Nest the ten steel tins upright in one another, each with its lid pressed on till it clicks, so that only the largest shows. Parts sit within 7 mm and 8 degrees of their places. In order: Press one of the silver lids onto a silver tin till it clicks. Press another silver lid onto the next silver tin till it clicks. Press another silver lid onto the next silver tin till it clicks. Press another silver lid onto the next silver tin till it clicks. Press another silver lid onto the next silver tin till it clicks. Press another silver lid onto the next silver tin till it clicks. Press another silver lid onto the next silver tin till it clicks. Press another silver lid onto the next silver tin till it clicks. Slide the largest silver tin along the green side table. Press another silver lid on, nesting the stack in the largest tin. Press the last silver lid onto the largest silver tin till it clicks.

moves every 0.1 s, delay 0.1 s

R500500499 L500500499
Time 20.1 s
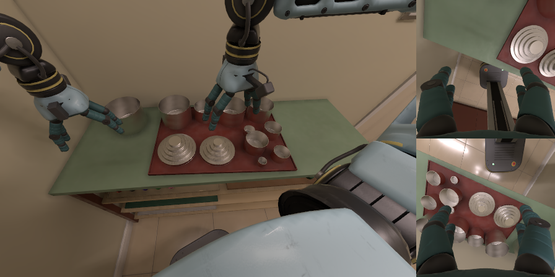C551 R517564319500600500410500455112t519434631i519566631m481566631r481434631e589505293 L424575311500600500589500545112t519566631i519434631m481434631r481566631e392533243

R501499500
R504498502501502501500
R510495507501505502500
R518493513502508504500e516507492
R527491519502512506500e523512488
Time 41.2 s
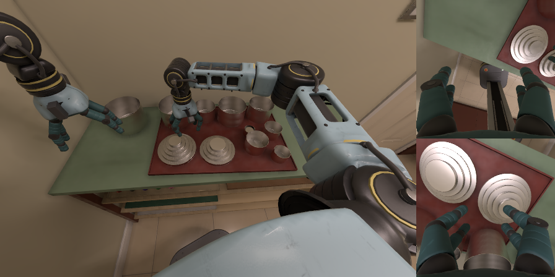C551 R476608345501600500409501459059t519462632i519537631m481537631r481463631e551550327 L424575311500600500589500545112t519566631i519434631m481434631r481566631e393532242

R465513489
R478512492500497501500
R490509496
R496505498
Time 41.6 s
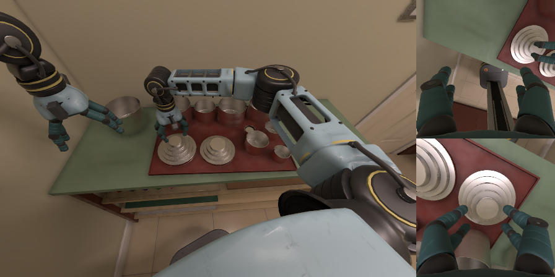C551 R467612342500600500411500455059t519462632i519537631m481537631r481463631e542552326 L424575311500600500589500545112t519566631i519434631m481434631r481566631e393532242

hold
hold
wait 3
R502499500
hold
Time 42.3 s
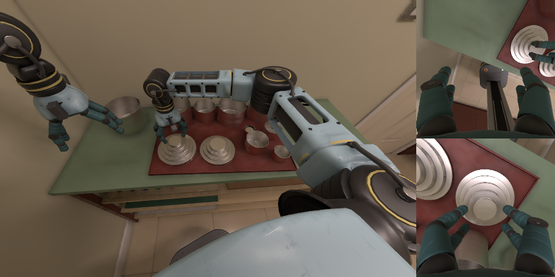C551 R467613342500600500411500455059t519462632i519537631m481537631r481463631e542553326 L424575311500600500589500545112t519566631i519434631m481434631r481566631e393532242

hold
hold
R501508499
R501517499
R501524499
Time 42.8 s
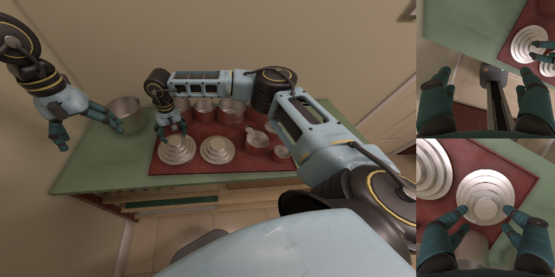C551 R467614342500600500411500455059t519462632i519537631m481537631r481463631e542553326 L424575311500600500589500545112t519566631i519434631m481434631r481566631e393532242

R501524499
R501520499
R501514499
R500508499
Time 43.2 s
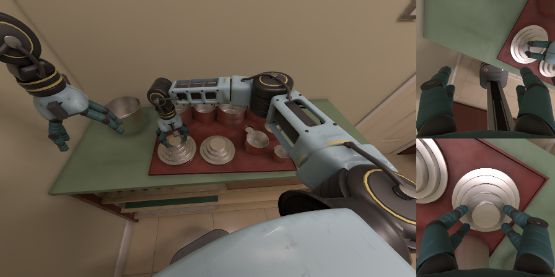C551 R467621342500600500411500455059t519462632i519537631m481537631r481463631e541557326 L424575311500600500589500545112t519566631i519434631m481434631r481566631e393532242

hold
hold
R501500499
hold
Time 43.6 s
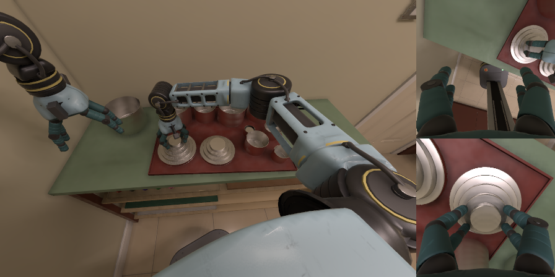C551 R467623342500600500411500455059t519462632i519537631m481537631r481463631e541557326 L424575311500600500589500545112t519566631i519434631m481434631r481566631e393532242

hold
Rt500512500i500488500m500488500r500512500
hold
Rt500512500i500488500m500488500r500512500
Rt500501499i500498499m500498499r500502499
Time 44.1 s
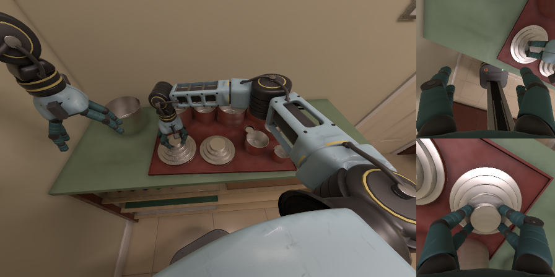C551 R467623342500600500411500455041t519472632i519529632m481529632r481471632e541557326 L424575311500600500589500545112t519566631i519434631m481434631r481566631e393532242

Rt500510496i500484495m500484495r500516495
Rt500521492i500468487m500469488r500531487
Rt500527489i500460480m500460481r500541480
Rr500539481
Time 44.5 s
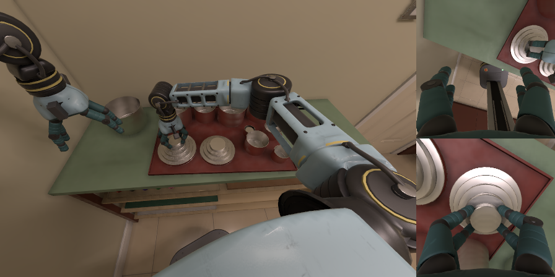C551 R467623342500600500411500455036t520475630i519527631m481526631r481473630e541557326 L424575311500600500589500545112t519566631i519434631m481434631r481566631e393532242

R502498499
R504496500500501500500t499524491i500461481
R509492502
R517488504499502499500
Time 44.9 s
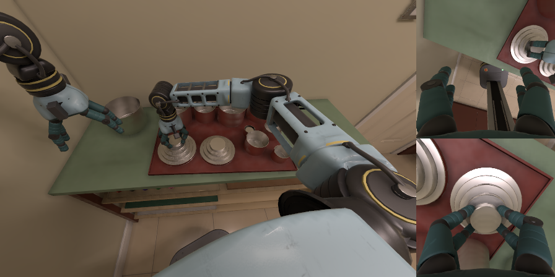C551 R468622343500600500410500456036t520475630i519527630m481526631r481473630e542557326 L424575311500600500589500545112t519566631i519434631m481434631r481566631e393532242

R528484507498503499500
R540480511498504499500
R550478514497505499500
R556478516497506498500
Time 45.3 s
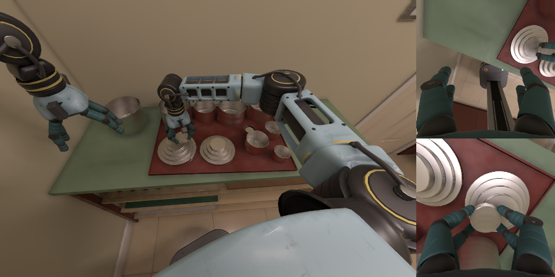C551 R479616346501600498409500459036t520475630i519527630m481526631r481473630e552554327 L424575311500600500589500545112t519566631i519434631m481434631r481566631e393532242

R560479517496506498500
R562480517496506498500
R562481517496506498500e544489491
R563482517496506498500e542492490
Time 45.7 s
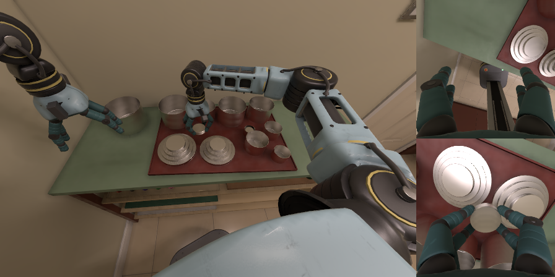C551 R497610351502600494406499465036t520475630i519527630m481526631r481473630e568552325 L424575311500600500589500545112t519566631i519434631m481434631r481566631e392532242

R563484518496506498500e539492488
R564486518496506498500
R564489518495507498500
R565492518495507498500
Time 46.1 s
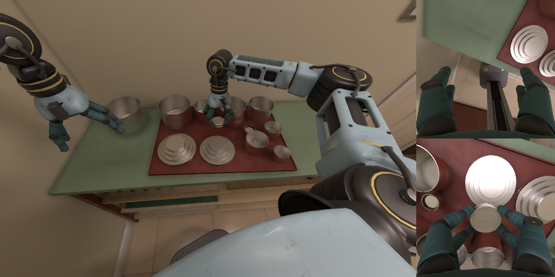C551 R517606357502599489404499472036t520475630i519527630m481526631r481473630e581550321 L424575311500600500589500545112t519566631i519434631m481434631r481566631e392532242

R565496518496507498500
R564500518496506498500
R563508517496506498500
R559517517496506499500
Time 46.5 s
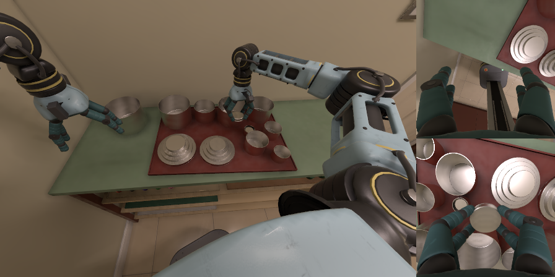C551 R538605363503599484402499479036t520475630i519527630m481526631r481473630e589550316 L424575311500600500589500545112t519566631i519434631m481434631r481566631e392532242

R550527514497505499500
R535533509
R521533505499502499500
R510527501
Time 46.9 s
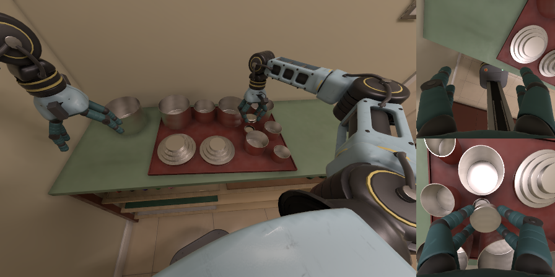C551 R551615367502598480401499483036t520475630i519527630m481526631r481473630e592553314 L424575311500600500589500545112t519566631i519434631m481434631r481566631e392532242

R503518500
R501510499
hold
hold
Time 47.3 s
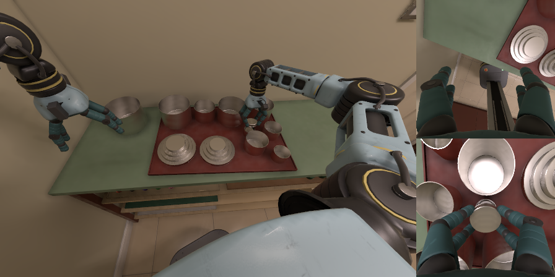C551 R552620367503598480401500484036t520475630i519527630m481526631r481473630e592555314 L424575311500600500589500545112t519566631i519434631m481434631r481566631e392532242

hold
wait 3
R498498498i501461481m501462481r501539481
hold
hold
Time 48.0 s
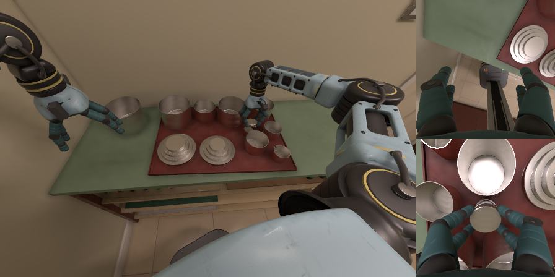C551 R552620367503598481401500484036t520475630i519527630m481526631r481473630e592555314 L424575311500600500589500545112t519566631i519434631m481434631r481566631e392532242

hold
Ri501461480m501462480r501539481
Rt498523492i501461481m501462480r501539481
Ri501461481m501462481r501539481
R500503498i501461481m501462481r501539481
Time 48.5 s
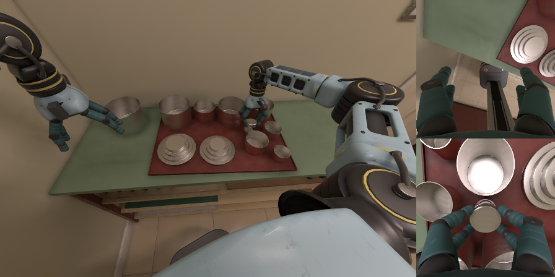C551 R552620367503598481401500484036t519475630i519527630m481526630r481473630e592555314 L424575311500600500589500545112t519566631i519434631m481434631r481566631e392532242

R500510497
R500515497
R500517498
R500514498501500500500
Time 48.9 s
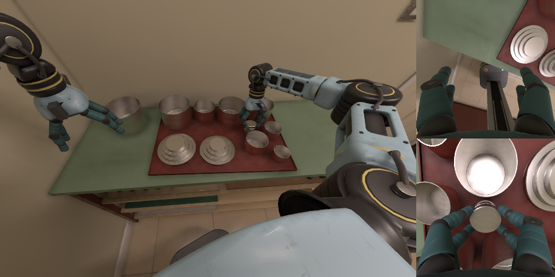C551 R552623367503598480401500484036t519474630i519527630m481526631r481473630e592555314 L424575311500600500589500545112t519566631i519434631m481434631r481566631e392532242

R500511498
R500506498
R500503497
R500501495
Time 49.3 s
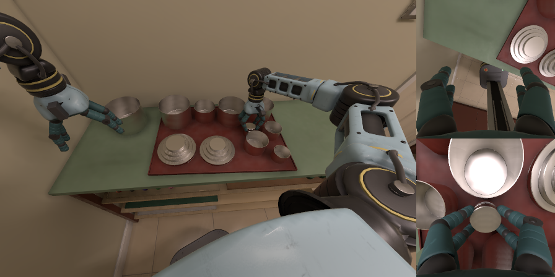C551 R552627367503598481401500484036t519474630i519527630m481526631r481473630e592556314 L424575311500600500589500545112t519566631i519434631m481434631r481566631e392532242

R500500494
R501500494503500500500
R501500494508500501500i501461481m501462480r501539481
R501501493513500502500
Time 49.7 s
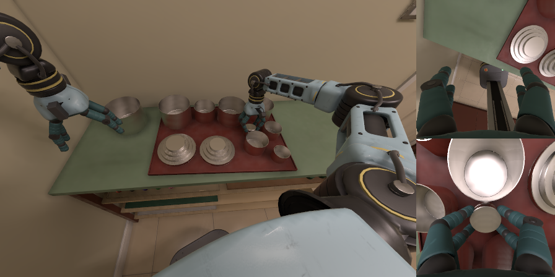C551 R552627365503599484401500484036t519474630i519527630m481526630r481473630e594556313 L424575311500600500589500545112t519566631i519434631m481434631r481566631e392532242

R501502493516500503500
R500503494514500503500
R500503496509500502500
R499503498
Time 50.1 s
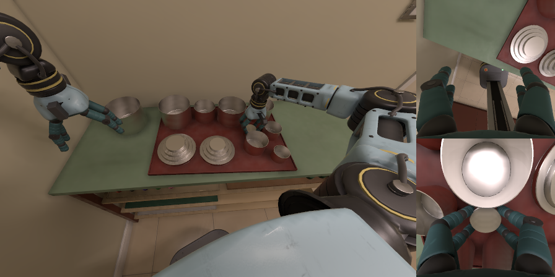C551 R552628364500600499401500484036t519474630i519527630m481526630r481473630e600556308 L424575311500600500589500545112t519566631i519434631m481434631r481566631e392532243

hold
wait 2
R500499498
hold
R500500498
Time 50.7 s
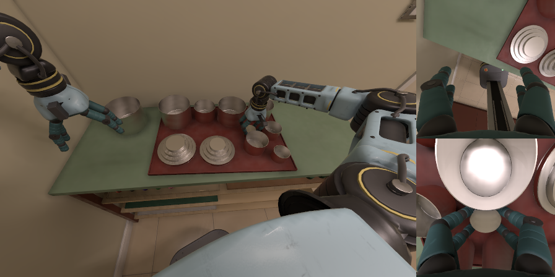C551 R552629364500600500401500484036t519474630i519527630m481526630r481473630e601556307 L424575311500600500589500545112t519566631i519434631m481434631r481566631e392532242

R500504499
R500509499
R500511499
R500512498
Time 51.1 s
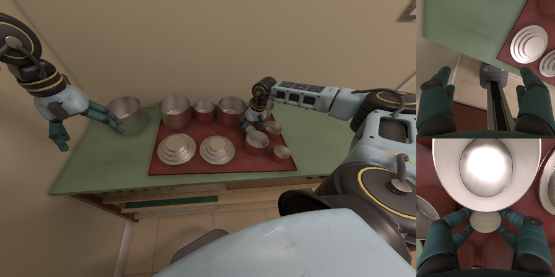C551 R552630365500600501401500484036t519474630i519526630m481526630r481473630e601556308 L424575311500600500589500545112t519566631i519434631m481434631r481566631e392532243

R500514499
R500514499t500525490i500462482m500463482
R500514499
hold
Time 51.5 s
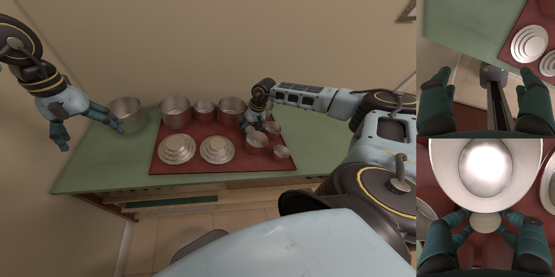C551 R552631366500600501401500484035t520475630i519526630m481525630r481473630e600557309 L424575312500600500589500545112t519566631i519434631m481434631r481566631e392533244

R501509499
R501503499
R501499499
R501496498
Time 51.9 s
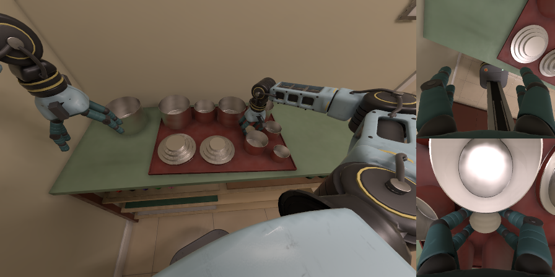C551 R552631365500600501401500484035t520475630i519526630m481525630r481473630e600556308 L424575312500600500589500545112t519566631i519434631m481434631r481566631e392532243

R500493498
R500489498
R500480498
R500471498
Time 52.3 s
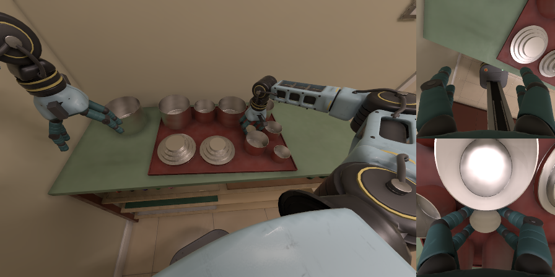C551 R552628364500600500401500484035t520475630i519526630m481526630r481473630e601556307 L424575311500600500589500545112t519566631i519434631m481434631r481566631e392532242

R500460499
R500450498
R501443496500499500500
R505441492500497500500
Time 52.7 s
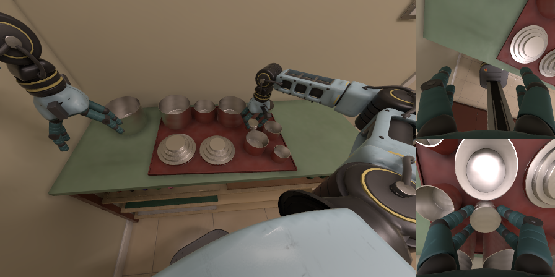C551 R553614364500600500401500484035t520475630i519526630m481526630r481473630e603553305 L424575311500600500589500545112t519566631i519434631m481434631r481566631e392532242

R514451482500491500500
R524465471500485499500
R530482462500480499500
R534494458500478499500
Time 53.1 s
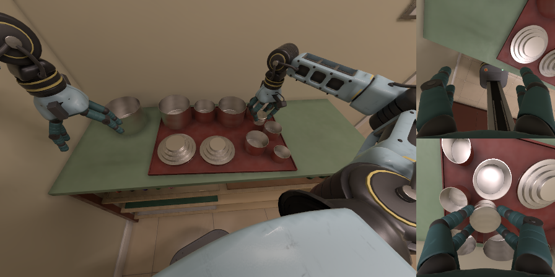C551 R559601357500600501404500471035t520475630i519526630m481526630r481473630e609551298 L424575311500600500589500545112t519566631i519434631m481434631r481566631e392532242

R535503457499478500500
R535510456499477500500e524505452 Le501500502
R535516456499477500500e521507449
R534521457499478500500
